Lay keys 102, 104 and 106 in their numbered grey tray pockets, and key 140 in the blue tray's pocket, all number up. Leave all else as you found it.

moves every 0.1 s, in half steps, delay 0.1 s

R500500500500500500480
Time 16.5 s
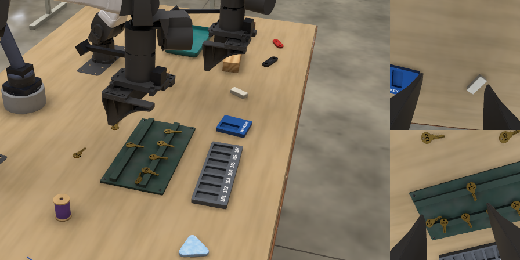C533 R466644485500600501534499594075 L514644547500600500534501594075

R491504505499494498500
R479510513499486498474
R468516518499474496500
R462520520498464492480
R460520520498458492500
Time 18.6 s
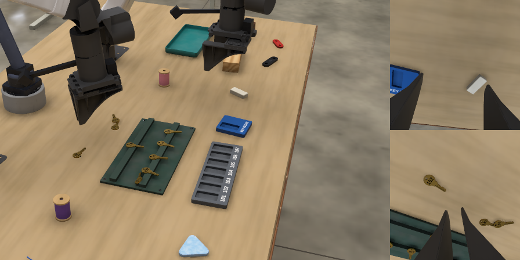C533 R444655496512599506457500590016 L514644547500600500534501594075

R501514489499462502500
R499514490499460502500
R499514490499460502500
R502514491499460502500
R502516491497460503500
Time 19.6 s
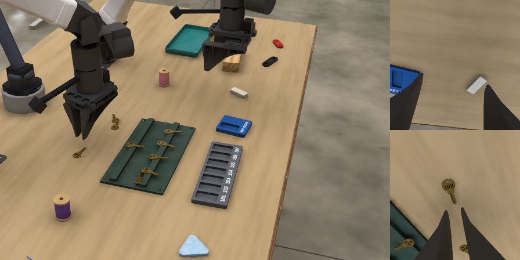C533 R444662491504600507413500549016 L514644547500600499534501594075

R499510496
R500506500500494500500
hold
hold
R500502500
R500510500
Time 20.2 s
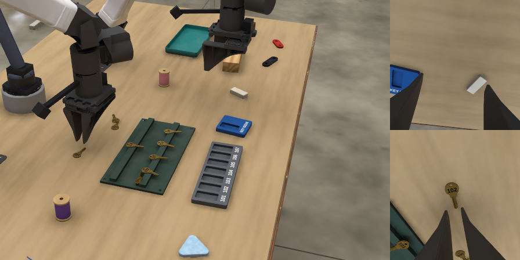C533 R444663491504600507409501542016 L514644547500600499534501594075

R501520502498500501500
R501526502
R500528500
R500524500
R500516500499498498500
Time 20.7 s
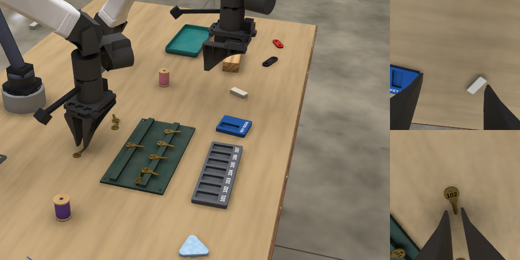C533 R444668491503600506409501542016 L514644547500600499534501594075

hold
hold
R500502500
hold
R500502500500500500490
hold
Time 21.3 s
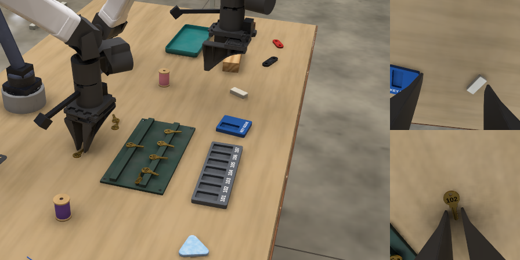C533 R444669491504600506409501541016 L514644547500600499534501594075

hold
hold
R498500499500500500497
R498490499
R499478498501502502500
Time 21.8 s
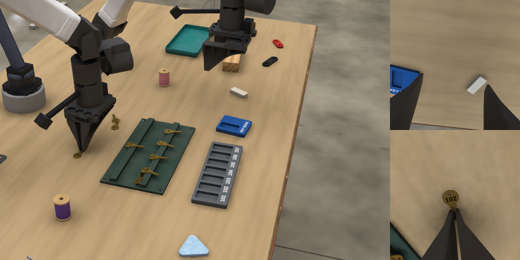C533 R444669491504600506409502541005 L514644547500600499534501594075

R511464495501510502506
R526454488502518499500
R548456480503530497500
R564466471505538496500
R577482465505542496500
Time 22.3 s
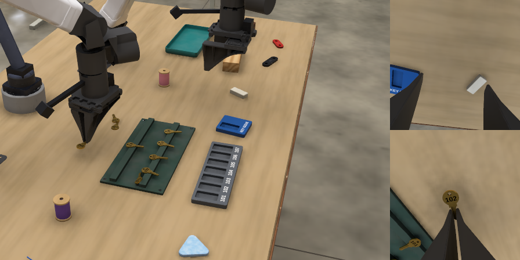C533 R449662488505600506414501551005 L514644547500600499534501594075

R583492463506544498500
R584496461506544498500
R582496461505544496500
R580500460503544497500
R582502459503544497500
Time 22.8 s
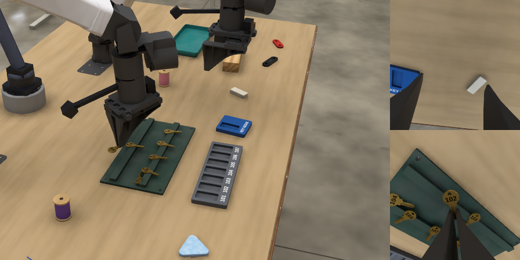C533 R468659480511599508437501577005 L514644547500600499534501594075

R582502459503544495500
R582500461503544495500
R580500462503544495500
R580500462503544495500
R579498462503542495500
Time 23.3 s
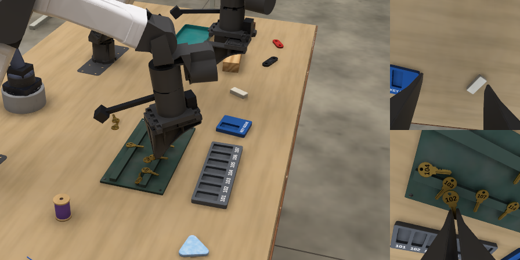C533 R488659471518598505468501595005 L514644547500600499534501594075

R579498462501542496500
R579504462501544496500
R575512463501544496500
R564516471501542496500
R551518477499540496500
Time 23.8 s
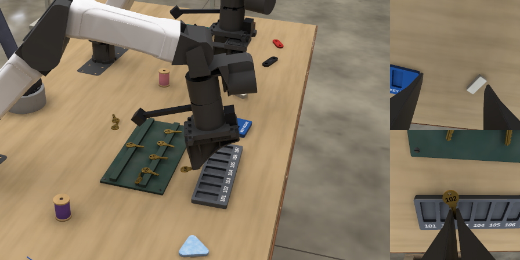C533 R507659462524597499502500600005 L514644547500600499534501594075

R533516484499530496500
R516514491499520498500
R505508496500510500500
R502504499
R500502500500502500500
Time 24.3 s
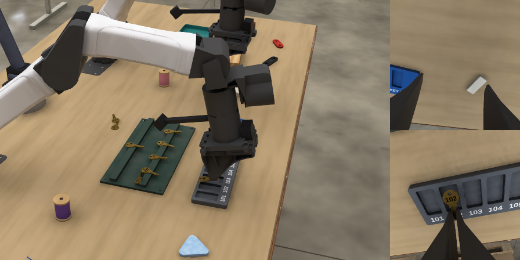C533 R514663459525597494524500597005 L514644547500600499534501594075

hold
R501502498
R505506494
R507510494499502498500
R505512494
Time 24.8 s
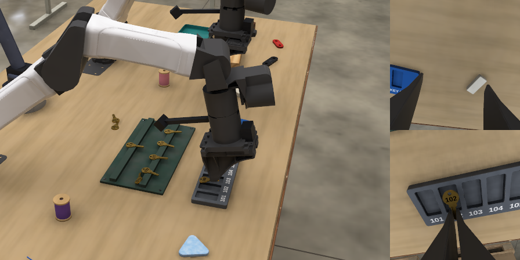C533 R514663459525597494524500597005 L514644547500600499534501594075

R503512495
R501510498498500499500
R499510498
R495510497
R494504502
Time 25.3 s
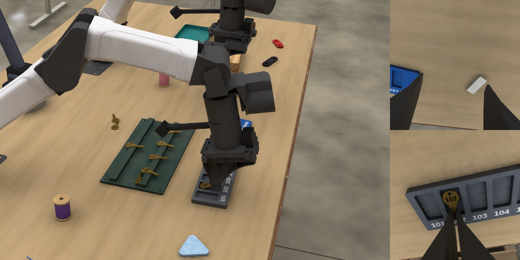C533 R515666458526596493525500597005 L514644547500600499534501594075

R496502501
R498504499
hold
hold
R500498500500500500500
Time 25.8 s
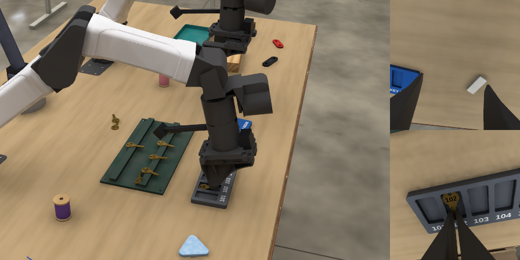C533 R514667458527596493525500597005 L514644547500600499534501594075

hold
hold
hold
R500500500
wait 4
R500500500500500500510
R500500500500500500504
R500494500
R500484500
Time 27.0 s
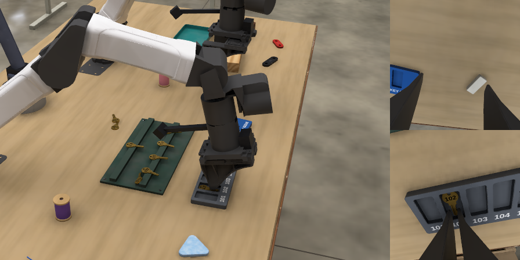C533 R514667458527596493525500597008 L514644547500600499534501594075

R494474500502506501500
R485470500504514501500
R474470505508522498500
R468474505509532495500
R462480507512538497500
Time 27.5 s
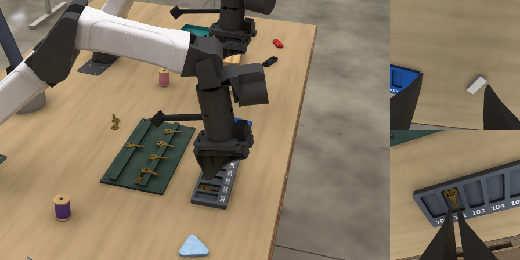C533 R511661458526596494534497594008 L514644547500600499534501594075

R459486508513540494500
R459490508513540494500
R459494508512540492500
R459496508512540492500
R455498509512540490500
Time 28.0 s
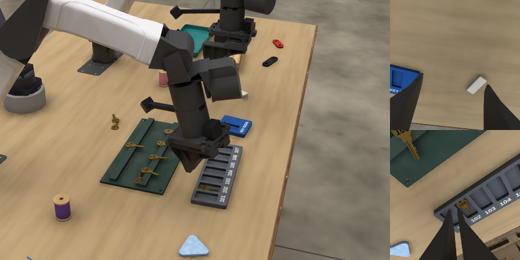C533 R501658460529596494562486577008 L514644547500600499534501594075

R455498509510540491500
R453498510509540489500
R454498507509540489500
R456498507509540489500
R458500506507540488500
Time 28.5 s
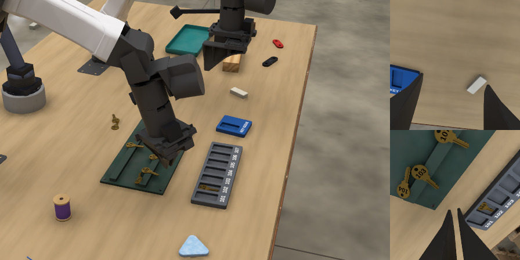C533 R490658462534594492582475552008 L514644547500600499534501594075

R458500506507540488500
R457502509505540488500
R457506509504540486500
R455510509504540486500
R455512509504540486500
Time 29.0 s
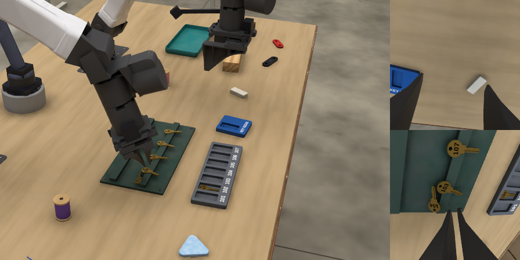C533 R480658464539591484591465523008 L514644547500600499534501594075

R464512506503532489500
R478512504500524492500
R492510502501514496500
hold
R500500500499502498500
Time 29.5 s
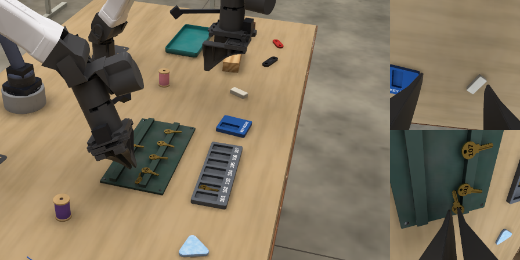C533 R474661466541588477591458503008 L514644547500600499533501594075

hold
hold
R504504499499500498500
R508510500501500496500
R511514501501498496500
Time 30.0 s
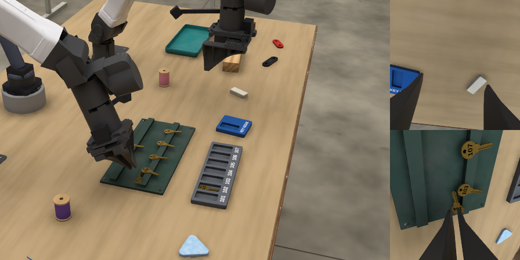C533 R474662465542588477591458503008 L514644547500600499534501594075

R511514501
R508510500
R504508499
hold
hold
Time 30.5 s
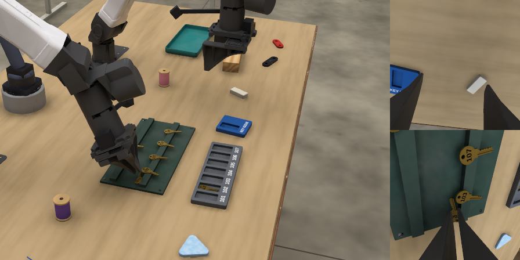C533 R476664465543587477590456503008 L514644547500600499534501594075

hold
R501504502
R502508501
R506512498
R508512500
R506508500
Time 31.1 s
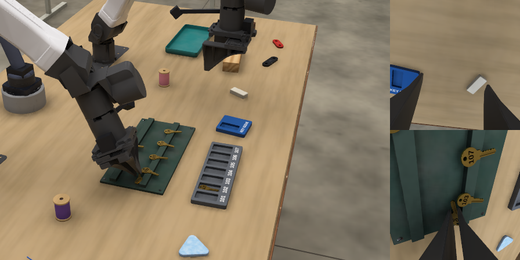C533 R477666465543587477590456503008 L514644547500600499533501594075

hold
R502502499
hold
hold
R500500500500500500503
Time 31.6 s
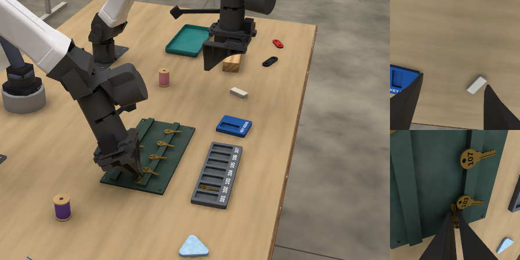C533 R477666465544587478590456503008 L514644547500600499534501594075

R500500500500500500503
R500502500500500500495
R500502500500500500496
R498504499
hold
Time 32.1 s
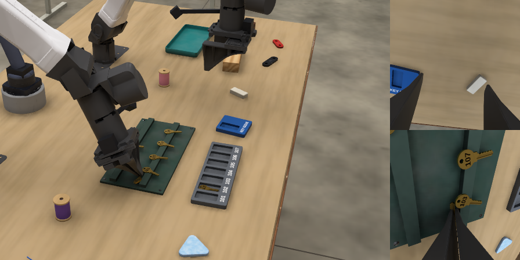C533 R478666465544587478589455503003 L514644547500600499533501594075

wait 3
R496504499499500504500
R492504500501498510500
R490504501500496521500
R488506503499492532500
R488506501499492538500
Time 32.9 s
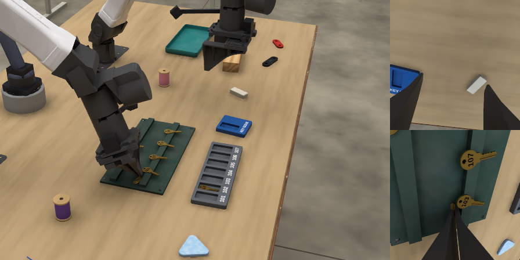C533 R477666466538590478592462504003 L514644547500600499533501594075

R485504500499490540500
R485504500501490539500
R488504501501492537500
R492502502500494529500
R494500502500494521500
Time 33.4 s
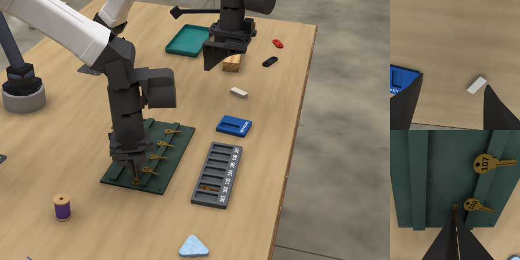C533 R475667466512597480599490511003 L514644547500600499533501594075

R496492501500496513500
R498482501500498506513
R500474500
R500474500
R500478500
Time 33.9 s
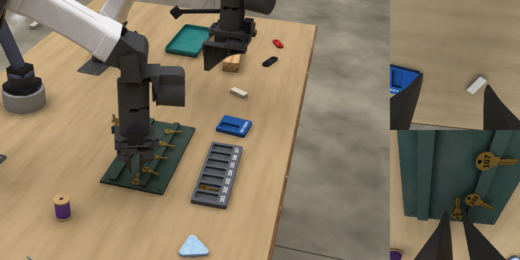C533 R475664466505598480599498513016 L514644547500600499533501594075

R501484502
hold
hold
hold
R502508499500514500500
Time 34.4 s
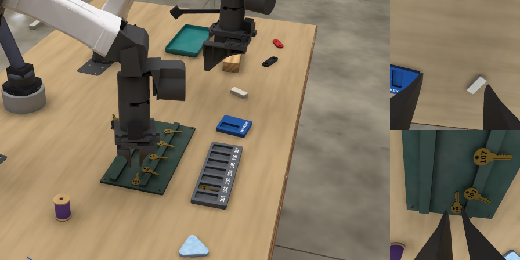C533 R475661466505598480599498513016 L514644547500600499533501594075

R503520497502528499500
R503530497502528499500
R503530497500522500500
R504524499500512500500
R504516499500506500500
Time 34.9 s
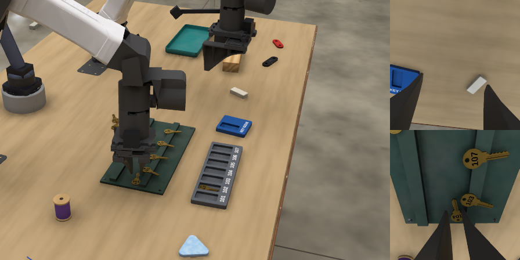C533 R476666465501598480600498496016 L514644547500600499533501594075

R502510499
hold
hold
R502502499
R502502499500500500490
hold
